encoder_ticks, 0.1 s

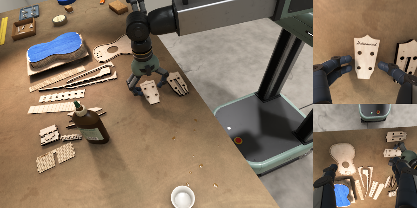R joints 0 106 186 0 -106 -90, 633 -174 226, 0 0 -100, 0 100 0, 126, tips 0 -75 146, 12 74 147, -12 74 147. L joints -15 86 224 0 -86 13, 670 3 16, 0 0 -100, -100 4 0, 55, tips 0 37 135, 12 -36 136, -12 -35 136. Torso joints 676. Camera 777 514 561, -15 -62 -77, -93 35 -11
2053,3251,186,2048,845,1020,126,0,-75,146,12,74,147,-12,74,147,1877,3026,224,2049,1069,2194,55,0,37,135,12,-36,136,-12,-35,136,676

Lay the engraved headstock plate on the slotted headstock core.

2053,3251,186,2048,845,1020,126,0,-75,146,12,74,147,-12,74,147,1877,3019,225,2049,1076,2195,56,0,37,135,12,-36,136,-12,-36,136,676
